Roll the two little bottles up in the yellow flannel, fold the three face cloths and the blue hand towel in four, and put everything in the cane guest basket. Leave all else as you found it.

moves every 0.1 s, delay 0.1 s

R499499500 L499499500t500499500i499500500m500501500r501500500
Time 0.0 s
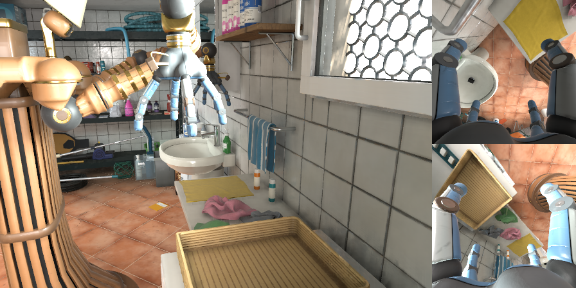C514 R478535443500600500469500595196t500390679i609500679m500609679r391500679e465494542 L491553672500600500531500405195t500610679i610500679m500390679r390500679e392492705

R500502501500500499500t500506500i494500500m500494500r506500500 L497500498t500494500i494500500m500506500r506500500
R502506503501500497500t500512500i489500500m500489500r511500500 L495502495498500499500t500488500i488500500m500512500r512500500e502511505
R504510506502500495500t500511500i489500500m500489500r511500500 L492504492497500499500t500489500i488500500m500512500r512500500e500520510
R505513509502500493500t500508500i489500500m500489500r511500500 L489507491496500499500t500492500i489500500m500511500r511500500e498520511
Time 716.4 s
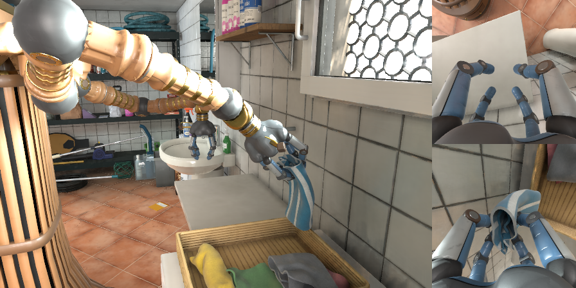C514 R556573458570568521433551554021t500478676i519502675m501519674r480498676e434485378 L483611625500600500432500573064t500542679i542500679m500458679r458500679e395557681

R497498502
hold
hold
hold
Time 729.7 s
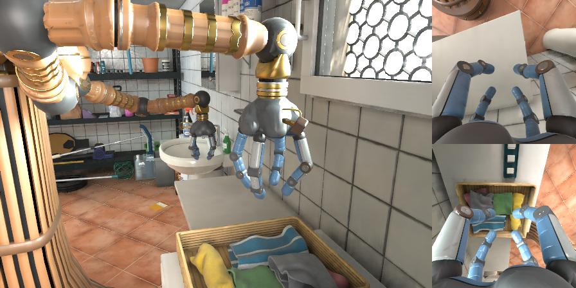C514 R526561398498600500413499549060t500460679i540500679m500540679r460500679e425484374 L483611625500600500432500573064t500542679i542500679m500458679r458500679e395557681

R499499500
hold
hold
hold
hold
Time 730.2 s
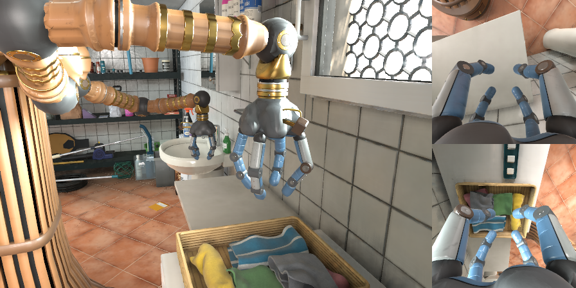C514 R527561398498600500413499549060t500460679i540500679m500540679r460500679e425484374 L483611625500600500432500573064t500542679i542500679m500458679r458500679e395557681

R498499501
hold
hold
hold
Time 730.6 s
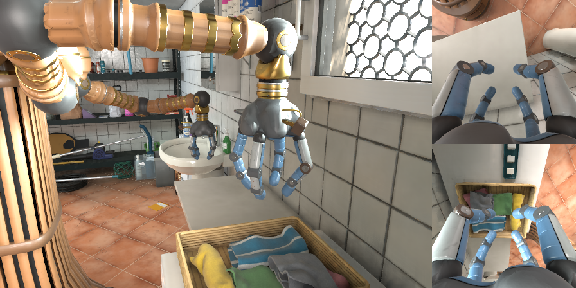C514 R527561398498600500413499549060t500460679i540500679m500540679r460500679e425484374 L483611625500600500432500573064t500542679i542500679m500458679r458500679e395557681

done
